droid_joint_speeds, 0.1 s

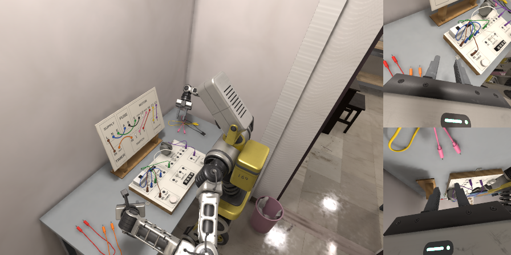R joints 77 49 -84 46 129 -95 71, 501 -330 960, -17 67 -72, -97 -25 0, 36. L joints 107 121 -109 117 122 -63 -63, 309 398 1017, 48 -58 -66, -77 -64 0, 36. Torso joints 452. Base. Camera -110 828 1960, 31 -71 -63, -86 -49 12

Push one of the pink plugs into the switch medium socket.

[0.00, -0.03, 0.00, -0.05, 0.00, -0.01, -0.02, 0.68, 0.00, -0.02, -0.01, -0.01, 0.00, 0.01, 0.01, 0.68, 0.000, 0.000, 0.000, 0.00]
